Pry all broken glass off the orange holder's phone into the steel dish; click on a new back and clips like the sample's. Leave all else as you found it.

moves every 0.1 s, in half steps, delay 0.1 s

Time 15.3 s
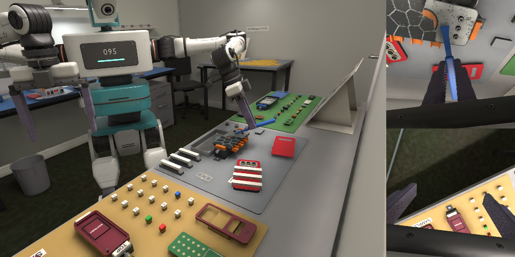C523 R415559382500600500595500530128e346502411 L552584437540591489526500597015e545516518

L530506479500490498500
L514512489
L500510490
L491506488
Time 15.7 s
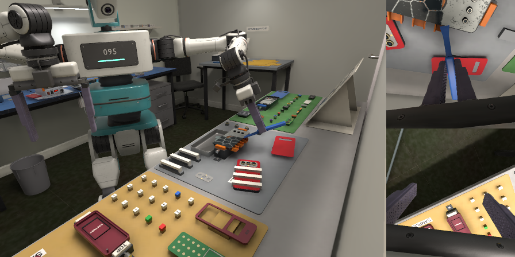C523 R415559382500600500595500530128e346502411 L557585433541591492520500598015e545516512

L485506489
L484506491
L480506494500504500500
L481506496500506500500
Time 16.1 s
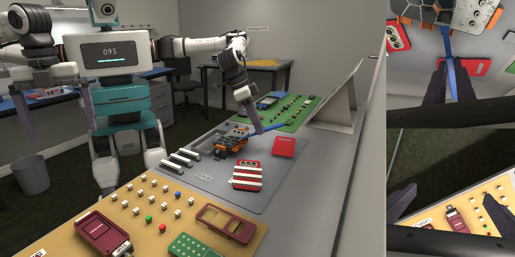C523 R415559382500600500595500530128e346502411 L554585431541591491520500598015e544516509

L479506499500512500500
L480504502500516500500
L480504511500516498500
L479504517500512498500
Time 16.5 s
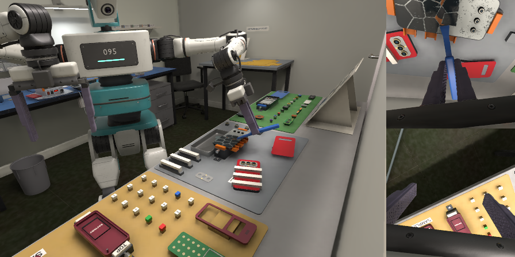C523 R415559382500600500595500530128e346502411 L550585431540591488529500596015e545516510

L478506521500508500500
L478506521500506500500
L474506522
L474506522502502500500
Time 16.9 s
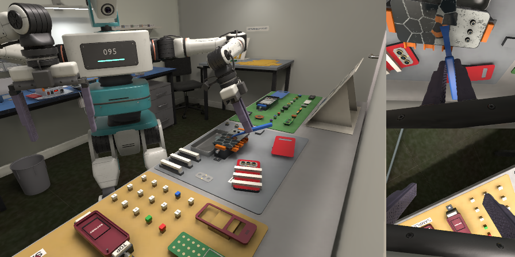C523 R415559382500600500595500530128e346502411 L546585434540591485535501594015e545517514

L476506522
L480506519
L487504513
hold
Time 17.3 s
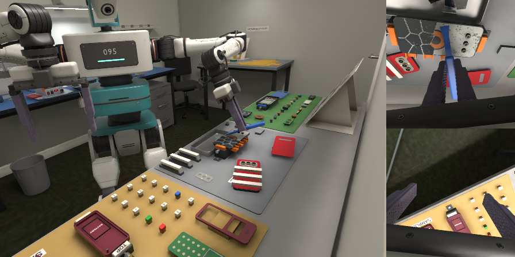C523 R415559382500600500595500530128e346502411 L541585438539591485535500594015e545517516

hold
hold
hold
L504496499500498500500
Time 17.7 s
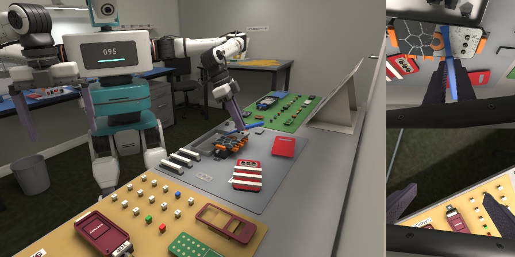C523 R415559382500600500595500530128e346502411 L540585438539591485535500594015e545517516

L511490495500494500500
L530490479500488498500e498488480
L547496465500484498500
L552500460500484500500
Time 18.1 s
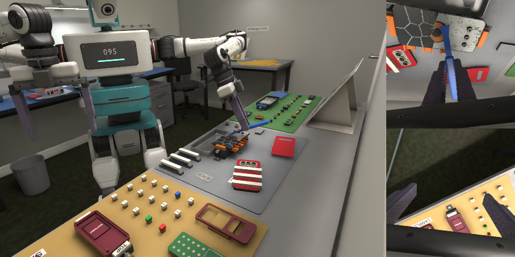C523 R415559382500600500595500530128e346502411 L545584435541591488529500596015e545516514

L545502463500486500500
L529506475498490498500
L513512487
L500510492
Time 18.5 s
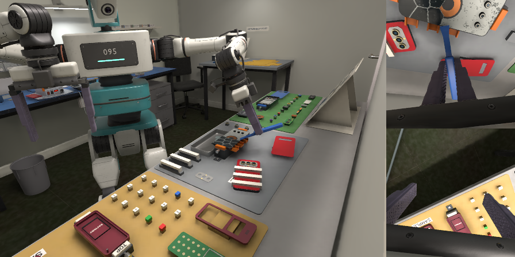C523 R415559382500600500595500530128e346502411 L553585429541591492520500598015e544515507

L492504490
L487504489500500500500
L483504489
L480504494500504500500
